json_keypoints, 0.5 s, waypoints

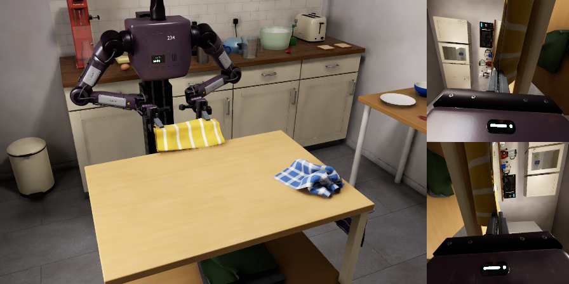R 384 -101 893, 99 9 -6, 6 0 100, 3. L 386 115 893, 99 -9 -6, -6 0 -100, 2. Base. Camera 1828 -440 1597, -82 33 -47, 38 93 0
{"right": {"points": [264.4, -112.0, 899.4, 383.1, -100.9, 881.4, 384.4, -101.0, 904.1]}, "left": {"points": [266.8, 125.7, 899.8, 385.4, 115.3, 881.5, 386.8, 115.3, 903.5]}, "base": [0.0, 0.0, 0.000]}

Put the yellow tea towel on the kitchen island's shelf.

{"right": {"points": [254.4, -112.0, 913.6, 371.2, -101.0, 886.6, 374.1, -101.0, 906.8]}, "left": {"points": [256.2, 125.8, 913.6, 372.9, 115.3, 885.4, 376.1, 115.4, 907.0]}}
